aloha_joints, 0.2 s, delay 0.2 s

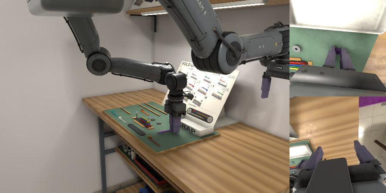R joints 39 -3 -5 61 2 -100 3, 636 -193 224, 0 0 -100, 0 -100 0, 94. L joints 17 8 -24 71 -64 -74 -101, 436 124 35, 0 0 -100, -10 -100 0, 18. Torso joints 650. Base. Camera -161 -628 452, 49 83 -28, 86 -51 0
[0.292, 0.147, -0.415, 1.234, -1.121, -1.293, -1.767, 0.20, 0.680, -0.055, -0.079, 1.067, 0.043, -1.749, 0.054, 1.00, 0.650, 0.000, 0.000, 0.000]

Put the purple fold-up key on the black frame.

[0.124, -0.010, 0.000, 1.450, -1.200, -1.581, -1.706, 0.15, 0.681, -0.056, -0.080, 1.066, 0.043, -1.749, 0.054, 1.00, 0.650, 0.000, 0.000, 0.000]
